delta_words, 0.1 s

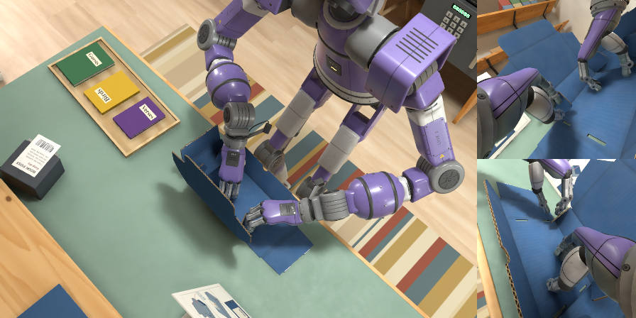R 92 1415 725, 0 100 0, -15 0 -99, 50, tips 12 14 124, 21 80 125, 4 77 124, -13 81 122. L 147 1381 600, -51 86 -4, 85 52 7, 12, tips 15 -33 125, 21 -60 125, 4 -60 125, -13 -61 122. Base. Camera 2167, 6 87 50, 100 -7 0

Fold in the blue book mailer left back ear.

R right 1 down 13 away 2 tipaway 0 close 16t503508500i500494500m500500500r500499500 L left 12 down 6 away 3 ccw 8 tipright 1 open 1t500500500i500500501m500500500r500499500 B500500500
